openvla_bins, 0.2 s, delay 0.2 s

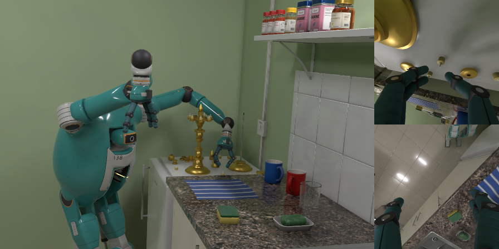R -167 6 1527, -4 99 17, 56 -11 82, 126, tips 0 -75 146, 12 74 147, -12 74 147. L 189 209 2255, -14 91 -38, 96 22 18, 32, tips 0 25 146, 12 -24 147, -12 -24 147. Base. Camera 633, 4 -99 -17

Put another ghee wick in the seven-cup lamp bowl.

128 128 128 128 128 128 255 128 128 128 128 128 128 128 128 128 128 128 128 128 128 128 64 128 128 128 128 128 128 128 128 128 128 128 128
